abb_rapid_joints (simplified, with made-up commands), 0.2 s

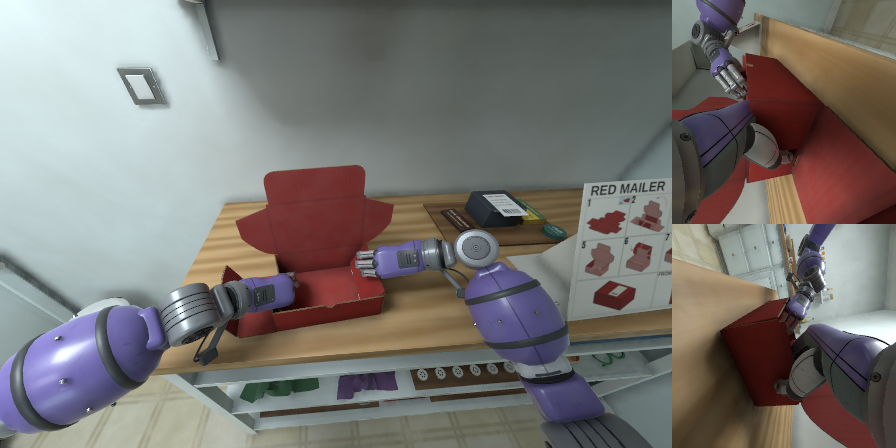R joints 38 27 -7 105 82 -74 -101, 500 -112 66, 61 37 -70, -30 93 23, 16, tips 14 33 123, 21 63 124, 4 65 124, -12 63 122. L joints 55 54 -59 121 32 -35 -33, 483 100 24, 72 3 -70, -6 100 -1, 0, tips 15 -39 124, 21 -53 125, 4 -53 125, -12 -51 121. Torso joints 453. Base. Head -4 40. Camera 161 -7 488, 76 -5 -64, -7 -100 0
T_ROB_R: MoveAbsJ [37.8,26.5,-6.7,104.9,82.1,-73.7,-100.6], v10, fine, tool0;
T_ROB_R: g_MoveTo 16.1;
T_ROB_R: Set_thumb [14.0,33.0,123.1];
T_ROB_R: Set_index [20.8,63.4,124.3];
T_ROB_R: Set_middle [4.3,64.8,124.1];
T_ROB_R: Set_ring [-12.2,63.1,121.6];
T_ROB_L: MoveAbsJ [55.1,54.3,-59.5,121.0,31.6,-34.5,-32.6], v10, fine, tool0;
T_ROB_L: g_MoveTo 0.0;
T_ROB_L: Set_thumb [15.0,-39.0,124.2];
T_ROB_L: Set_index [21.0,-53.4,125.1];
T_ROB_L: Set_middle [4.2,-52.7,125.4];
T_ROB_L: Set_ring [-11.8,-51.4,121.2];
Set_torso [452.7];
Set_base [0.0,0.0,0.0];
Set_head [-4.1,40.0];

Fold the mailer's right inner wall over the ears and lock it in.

T_ROB_R: MoveAbsJ [38.1,26.2,-7.1,103.8,81.9,-73.5,-100.9], v30, fine, tool0;
T_ROB_R: g_MoveTo 0.5;
T_ROB_R: Set_thumb [18.0,48.5,118.6];
T_ROB_R: Set_index [20.7,54.9,121.8];
T_ROB_R: Set_middle [4.3,63.0,123.6];
T_ROB_R: Set_ring [-12.2,62.9,121.6];
T_ROB_L: MoveAbsJ [53.9,54.2,-59.4,120.3,29.8,-32.9,-32.8], v30, fine, tool0;
T_ROB_L: Set_thumb [14.9,-48.4,121.1];
T_ROB_L: Set_index [20.2,-47.1,122.7];
T_ROB_L: Set_middle [4.6,-51.0,124.5];
T_ROB_L: Set_ring [-12.4,-50.3,121.1];
